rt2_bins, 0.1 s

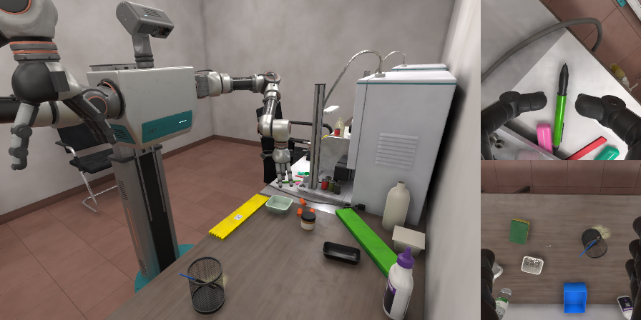R 345 -453 409, 0 0 -100, 0 100 0, 126, tips 0 -75 145, 23 74 147, 0 74 147, -23 74 147. L 472 301 35, 0 0 -100, -56 83 0, 24, tips 0 22 129, 23 -102 129, 0 -20 131, -23 -103 129. Base. Camera 848 -655 538, -49 79 -37, 86 51 -5

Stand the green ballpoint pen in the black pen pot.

0 128 128 128 128 128 128 0 128 128 128 128 128 128 128 128 128 128 128 128 128 129 125 128 128 128 206 128 128 128 128 128 128 128 128 128 128 128 128 128 128 128
